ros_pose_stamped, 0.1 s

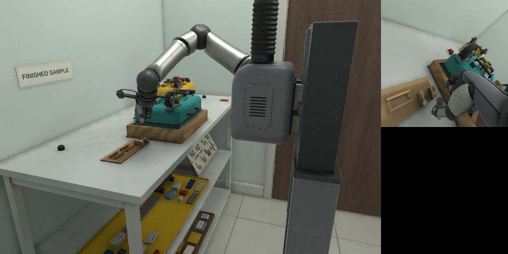R 473 -55 849, 13 6 -99, 41 -91 0, 16, tips 14 19 91, 14 59 92, 6 37 62, -8 34 55. Base. Camera -32 799 1153, 33 -89 -31, -94 -34 -1
pose: {position: {x: 0.4731, y: -0.0555, z: 0.8487}, orientation: {x: -0.975, y: -0.211, z: -0.072, w: 0.017}}
gripper: {position: 0.0158}
thumb: {thumb_x: 0.0138, thumb_y: 0.0195, thumb_z: 0.0908}
index: {index_x: 0.0141, index_y: 0.0591, index_z: 0.0920}
middle: {middle_x: 0.0056, middle_y: 0.0367, middle_z: 0.0621}
ring: {ring_x: -0.0083, ring_y: 0.0340, ring_z: 0.0551}
base: {forward: 0.0000, left: 0.0000, turn_left: 0.000}

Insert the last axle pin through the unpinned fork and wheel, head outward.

pose: {position: {x: 0.4688, y: -0.0435, z: 0.8230}, orientation: {x: -0.997, y: -0.034, z: -0.069, w: 0.003}}
gripper: {position: 0.0152}
thumb: {thumb_x: 0.0144, thumb_y: 0.0189, thumb_z: 0.0910}
middle: {middle_x: 0.0057, middle_y: 0.0367, middle_z: 0.0619}
ring: {ring_x: -0.0083, ring_y: 0.0342, ring_z: 0.0545}
base: {forward: 0.0001, left: 0.0000, turn_left: 0.000}
